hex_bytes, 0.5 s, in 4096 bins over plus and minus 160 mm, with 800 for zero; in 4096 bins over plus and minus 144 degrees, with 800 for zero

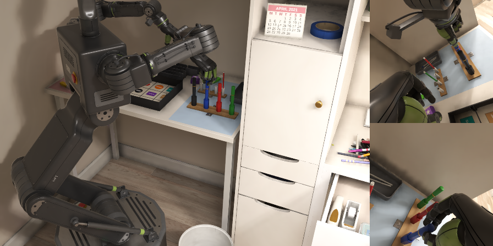R 92 866 1647, 0 100 0, 88 0 -47, 6, tips 15 37 123, 24 58 125, 7 58 125, -10 40 61, -21 39 56. L -48 812 1818, 0 100 -1, -97 0 26, 8, tips 15 -30 124, 15 -63 125, 7 -43 74, -9 -40 66, -21 -39 59. Base. Camera 1006, 0 55 84, 100 0 0

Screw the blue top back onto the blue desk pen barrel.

7F57FC8098027FEB8EFFF80080080080080080080080080080280A7C87F880F7D28037FD7FF800800800EC3800800800800800800800800800800800800800800800800800800
